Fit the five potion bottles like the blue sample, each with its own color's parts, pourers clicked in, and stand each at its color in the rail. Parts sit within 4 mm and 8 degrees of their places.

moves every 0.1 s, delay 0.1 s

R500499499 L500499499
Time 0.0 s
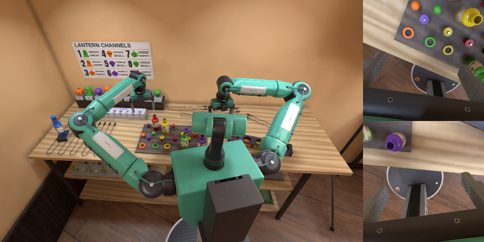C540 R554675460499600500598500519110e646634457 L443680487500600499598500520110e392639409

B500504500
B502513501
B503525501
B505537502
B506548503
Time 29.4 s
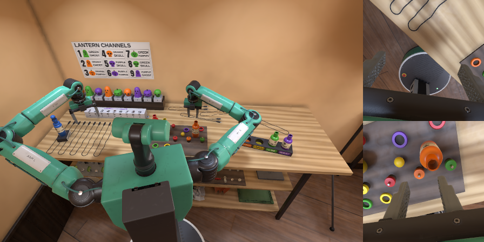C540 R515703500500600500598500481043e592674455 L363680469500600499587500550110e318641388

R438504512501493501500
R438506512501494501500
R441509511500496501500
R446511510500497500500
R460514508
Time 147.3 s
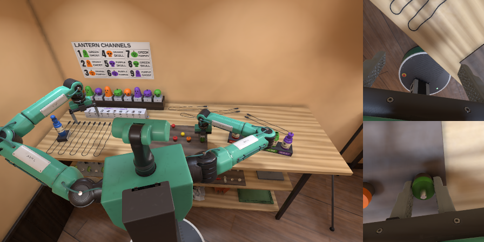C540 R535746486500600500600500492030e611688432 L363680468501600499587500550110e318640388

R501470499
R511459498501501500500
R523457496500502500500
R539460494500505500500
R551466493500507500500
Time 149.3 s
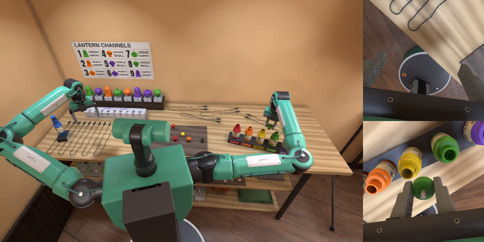C540 R639705471499600500582501443030e626673382 L364680469501600499587500550110e319641388

R519515497500501499500
R507510499
hold
R499499500
hold
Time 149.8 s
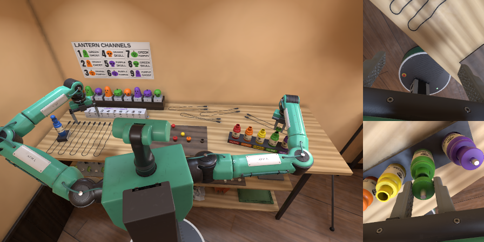C540 R650710470499600500580500441030e626673382 L364680469501600499587500550110e318640388

R499499499
hold
hold
R498498499
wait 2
R499499498
hold
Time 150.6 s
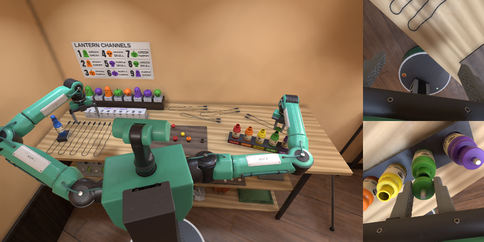C540 R650710470500600500581500441030e626673382 L364680469501600499587500550110e318640388

R499499499
R499500499
R500504499
R500509499
R499511498
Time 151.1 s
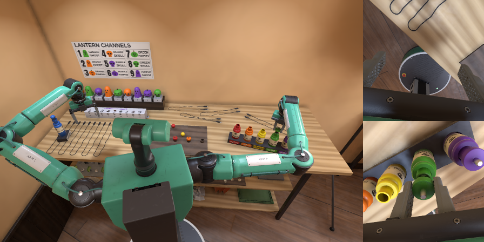C540 R650712470500600500581500441030e626673381 L364680469501600499587500550110e318640388

R499509498
R499507499
R499505499
R499504499
R499506499
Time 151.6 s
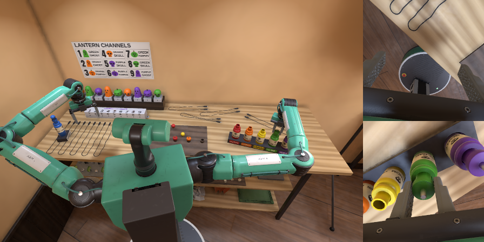C540 R650716470500600500580500441030e626673380 L364680468501600499587500550110e318640388

R500506499
R500506499
R500504499
R500501499
R500498499
R499495499
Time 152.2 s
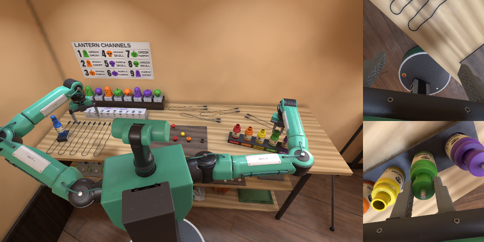C540 R650717470500600501580501441030e626672380 L363680469501600499587500550110e318640388

R499494498
R499495498
hold
hold
hold
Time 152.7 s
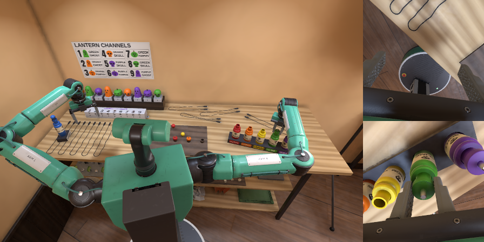C540 R650715470500600500581500441030e626672381 L364680469501600499587500550110e318640388

R499501499
R499503499
hold
R499499498500500500514
R499499499
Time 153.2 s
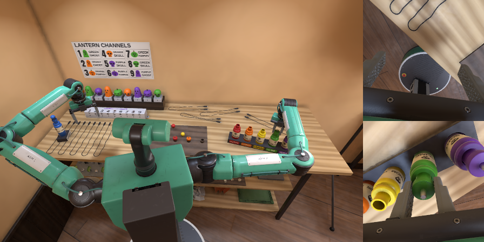C540 R650716470500600500581500441031e626672380 L364680469501600499587500550110e318640388

hold
hold
R500496498
R500485498
R499473499
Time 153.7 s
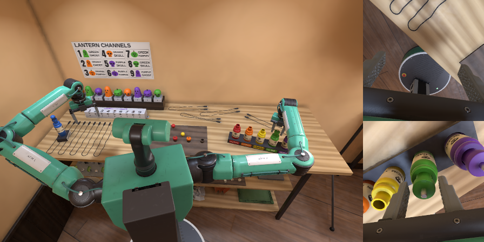C540 R650714470500600500581500441044e626672381 L364680469500600499587500550110e318640388

R496465500e500504509
R491465500e500506511
R476473501500499499500e500503508
R459482503
R447491504500498500500
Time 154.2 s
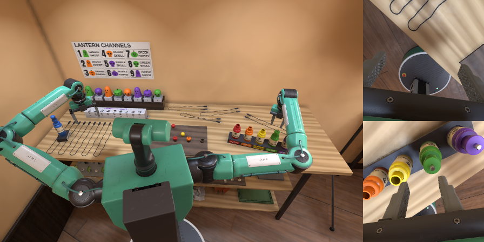C540 R642700471500600500581500441044e626674384 L364680469500600499587500550110e318640388

R440498505500496500500
R437502505500494500500
R437505505500494501500
R437507505500494501500
R437509505500494501500
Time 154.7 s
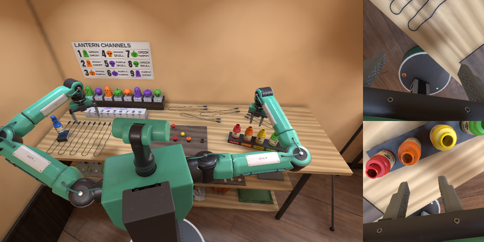C540 R610700475501600500586499448044e626673386 L364680469500600499587500550110e318640388

R437510505500493501500
R437510505500493501500
R437511505500494501500
R437511505500494501500
R438511505500493501500
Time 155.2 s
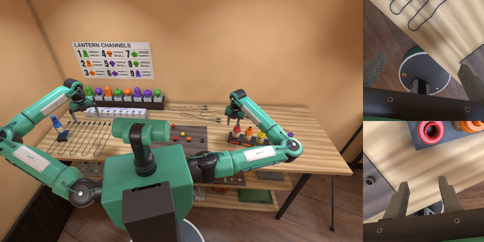C540 R573707479501600500592499460044e623676404 L364680469500600499587500550110e318640388

R438511505500493501500
R438511505500494501500e482508549
R438510505500494500500e478507550
R439510505500493500500e473507551
R439511505500493501500e469508550
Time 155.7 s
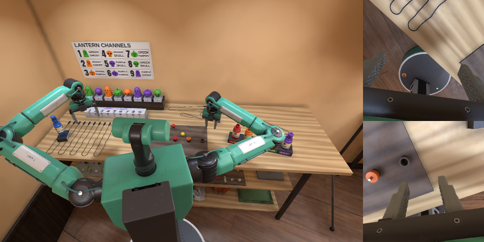C540 R543712482501600500595499470044e616680424 L364680469500600499587500550110e318640388

R439510505500494501500
R439510505500494501500
R439511505500494500500
R439512505500494500500
R440512505501493501500e451506539
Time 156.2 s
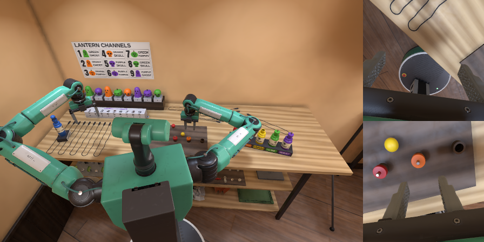C540 R506719487501600499599499483044e591686456 L363680469501600499587500550110e318640388

R440512505501493501500
R440513505501494501500
R441515505500495501500
R445517505500497500500
R450519505501498500500
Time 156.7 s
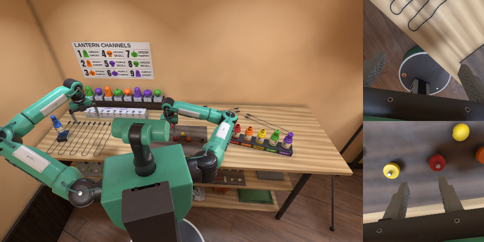C540 R477727490500600499600500493044e569689470 L363680469501600499587500550110e318640388

R464520503
R480519501
R494511501
R500503500500500501500
hold
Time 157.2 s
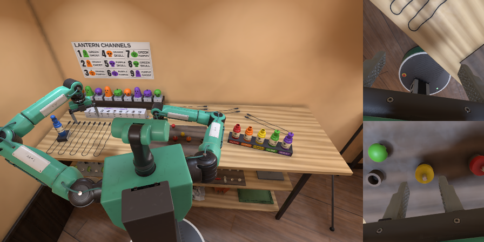C540 R463735491501600500600499494044e554694475 L363680468501600499587500550110e318640388

hold
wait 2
R502500500
R503500500
hold
hold
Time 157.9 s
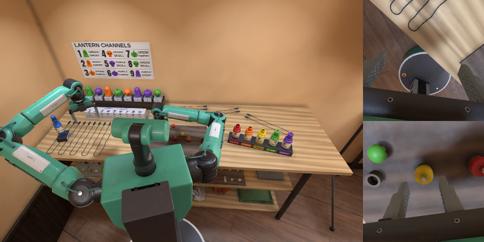C540 R464736492500600500600500494044e554694475 L363680468501600499587500550110e318640388

R501508500
R501517500
R501520500
R501518500
R501513499
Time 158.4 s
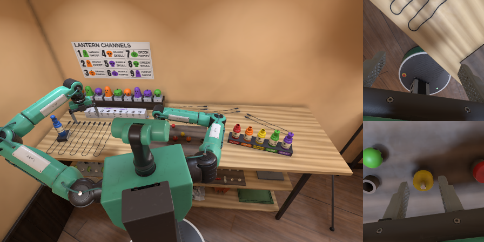C540 R464741492500600500600500494044e555697474 L363680468501600499587500550110e318640388

R501508499
R501504499
hold
hold
R500499499500500500460
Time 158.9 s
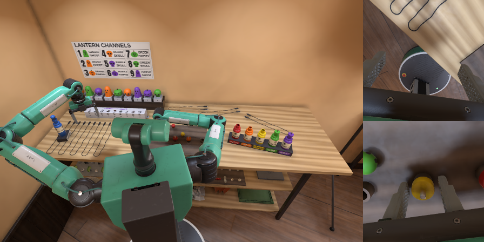C540 R464746492500600500600500494044e555699474 L363680468501600499587500550110e318640388

R500499499500500500460
R501499499500500500460
R501499499
hold
hold
R501486499
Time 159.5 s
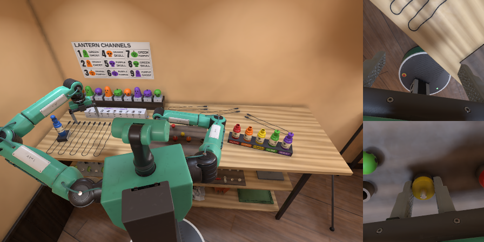C540 R464746492500600500600500494030e555699474 L363680468501600499587500550110e318640388

R502472499
R511465499
R523466498
R539470497500501500500
R552474496500502500500
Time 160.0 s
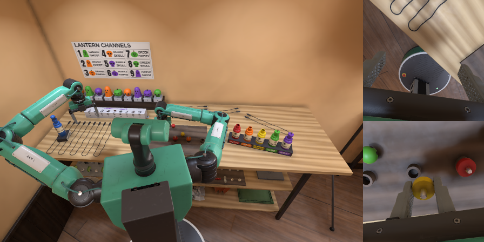C540 R471731491500600500600500494030e559693474 L363680468501600499587500550110e318640388

R559478495500503500500
R561482494500504500500
R562485494499505500500
R562487494499505499500
R562488495500505499500
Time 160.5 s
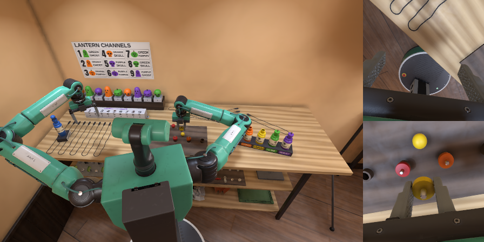C540 R503721489499600500599501487030e586687460 L363680468501600499587500550110e318640388

R562489495500504500500
R562489495500504500500
R562490494499505499500
R562490494499505499500
R562490495500504500500
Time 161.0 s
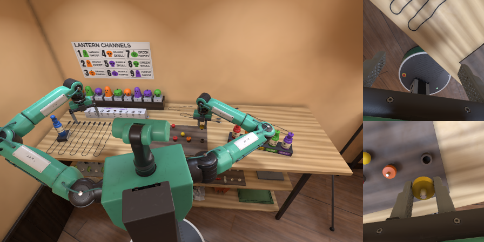C540 R536716486500600500598500478030e609683436 L363680468501600499587500550110e318640388

R562490495500504500500
R562490494500505499500
R561490494500505499500
R561490495500505500500
R561491495500505500500
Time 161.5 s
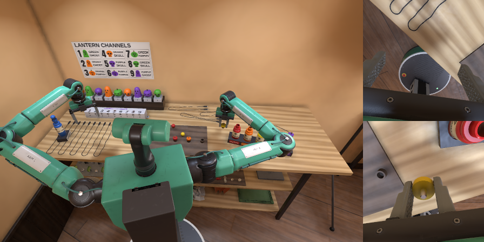C540 R574710482499600500595501469030e623677406 L364680468501600499587500550110e318640388

R562491495500504499500
R562491494500504499500e506496473
R561492494501505499500e504498477
R561493495501505499500e503499481
R561495495500504499500
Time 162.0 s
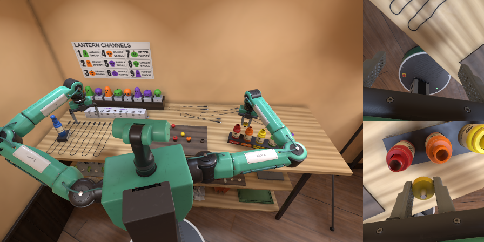C540 R604707480499600500592501462030e625674393 L364680469501600499587500550110e318640388

R557499495
R550503495500501499500
R535508496500501499500
R519511498
R507508499
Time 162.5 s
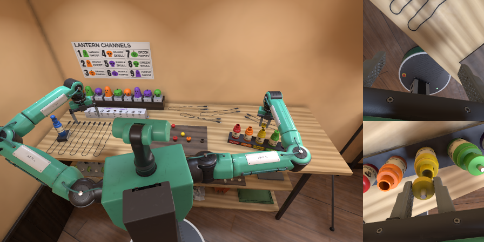C540 R630709477500600500591500458030e626673386 L364680469500600499587500550110e318640388

hold
R499499499
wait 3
R498498499
R497498499
hold
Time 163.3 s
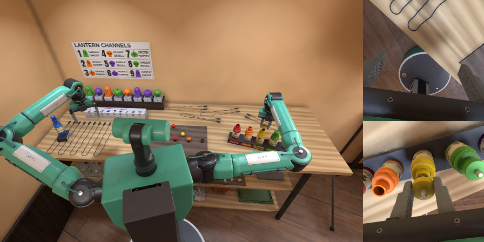C540 R631710477500600500591500458030e626673386 L364680469501600499587500550110e318640388

hold
hold
R499500498
R499502498
R500507498
R500511498
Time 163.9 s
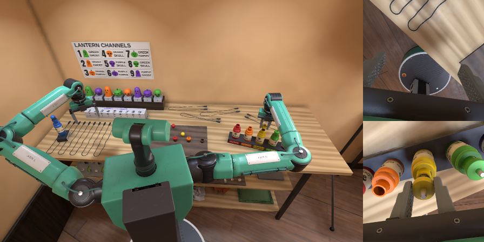C540 R631711477500600500591500458030e626673385 L364680469501600499587500550110e318640388

R499510499
R499507499
R499506499
R499505498
R499505498
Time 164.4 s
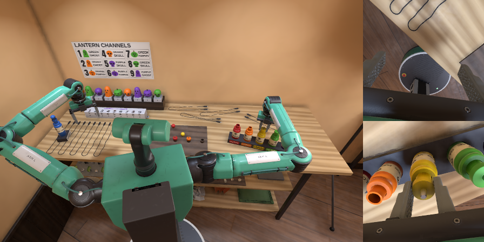C540 R631716477500600500591500458030e626672385 L364680468501600499587500550110e318640388

R500507499
hold
hold
R500503499
R500500499
R500497499
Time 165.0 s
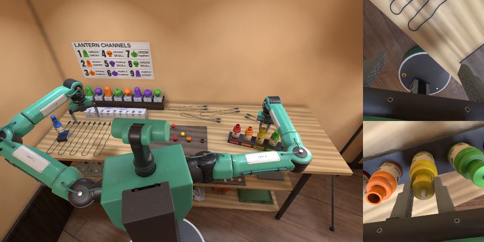C540 R631717477500600500591500458030e626672385 L363680468501600499587500550110e318640388

R499495499
R499494498
Re500503502
hold
hold
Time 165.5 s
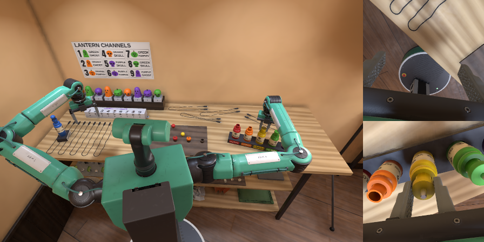C540 R631715477500600500591500458030e626673385 L364680468501600499587500550110e318640388

R499501500
R499504499
hold
R500500498500500500514
hold
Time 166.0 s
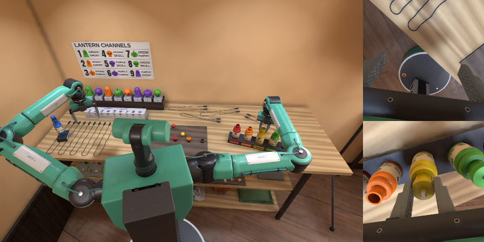C540 R631716477500600500591500459030e626673385 L364680469501600499587500550110e319641388

hold
R499498499
R499496499
R499484499
R499472499
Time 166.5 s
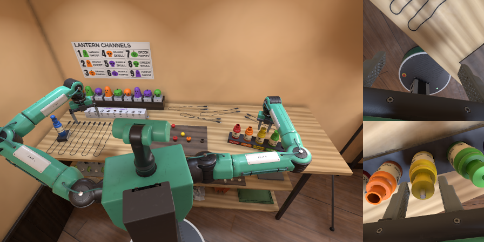C540 R631716477500600500591500458044e626673385 L364680469500600499587500550110e319641388

R496465499
R490466500
R476475501500499500500
R460486502500498500500
R446497503500496500500
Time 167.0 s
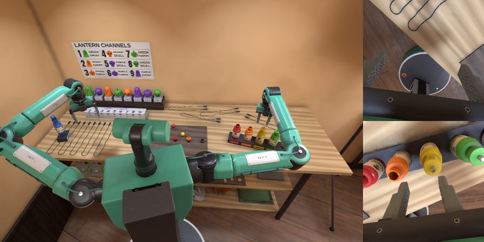C540 R624701478500600500591500459044e626673388 L364680469500600499587500550110e319641388

R439504504500495500500
R437509503500494500500
R437512503500494501500
R437514503500494501500
R438515504500494501500
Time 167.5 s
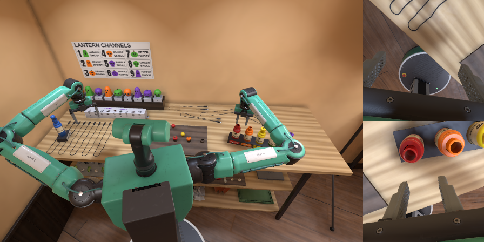C540 R591705481500600500595500468044e625674396 L364680469500600499587500550110e319641388

R438516504500493501500
R438516504500493501500e489508538
R438517503500494500500e486507541 Le500499501
R439518503500494500500
R439517504500494501500
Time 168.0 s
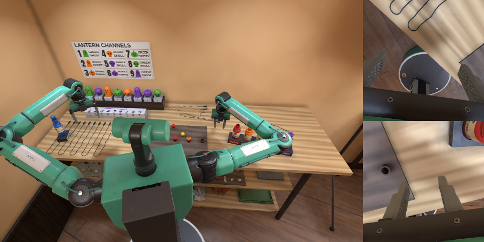C540 R557714484501600500598499480044e620678415 L364680469500600499587500550110e318640388

R439519504500494501500
R440520503500494501500
R441521503500494500500e469512545
R444522503501495500500
R450522503501496501500
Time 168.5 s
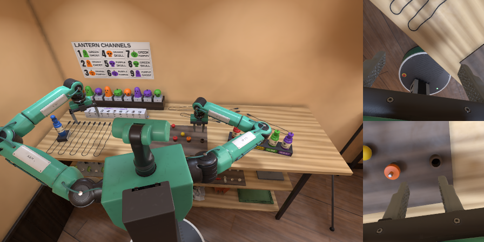C540 R525725487501600500600499491044e606685439 L363680469500600499587500550110e318640388

R464523501
R480521500
R492512500
hold
hold
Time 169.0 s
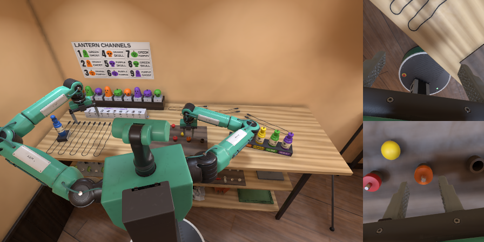C540 R511735488500600500600500494044e596691451 L363680469501600499587500550110e318640388

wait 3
R501500499
R502500499
R501499499
hold
hold
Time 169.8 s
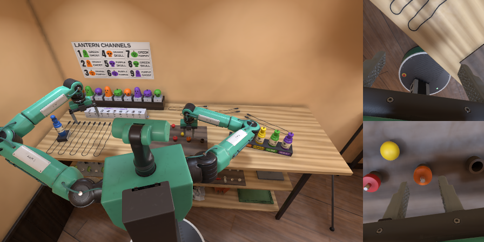C540 R511735488500600500600500494044e596691450 L363680468501600499587500550110e318640388

R500508500
R500517500
R499520499
R500519499
R500514499
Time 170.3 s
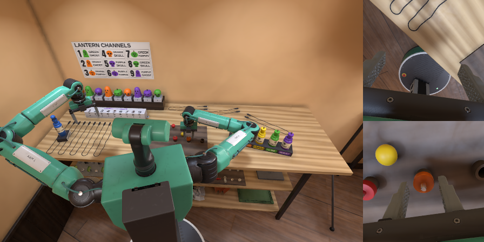C540 R511743488500600500600500494044e596694450 L363680469501600499587500550110e318640388

R500509499
hold
R500500499
R500499499500500500460
R500499499500500500460
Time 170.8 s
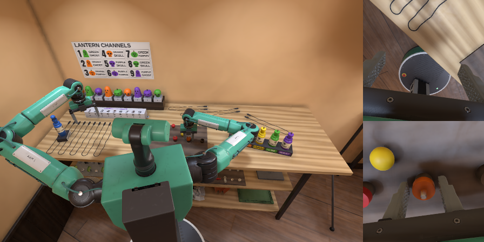C540 R511746488500600500600500494044e596695450 L363680469501600499587500550110e318640388

R500499499500500500460
R500499499500500500490
R500499499500500500490
R500499499500500500490
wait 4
R500485499
R502470499
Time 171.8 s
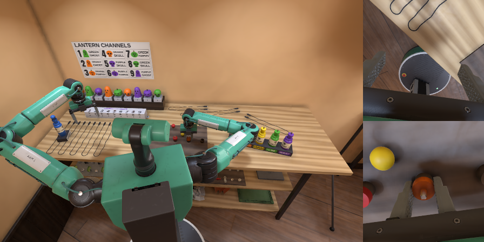C540 R511746488500600500600500494030e596695450 L363680469501600499587500550110e318640388

R512462499
R524460498
R540463498500502500500
R552468498500503500500
R558473497500503499500
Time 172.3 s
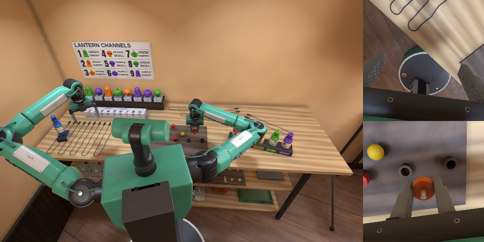C540 R524726488500600500600501492030e603687444 L363680469501600499587500550110e318640388

R560477497500503499500
R561481498500503500500
R562483498500503500500
R562484498500503499500
R562485497500504499500
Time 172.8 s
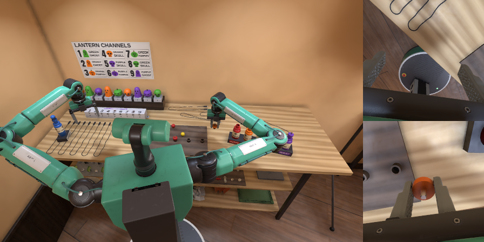C540 R557715486499600501599501487030e618680421 L363680468501600499587500550110e318640388

R562485497500504499500
R562486497500503500500
R562487497500503500500
R562489498500503499500
R558493498500502499500
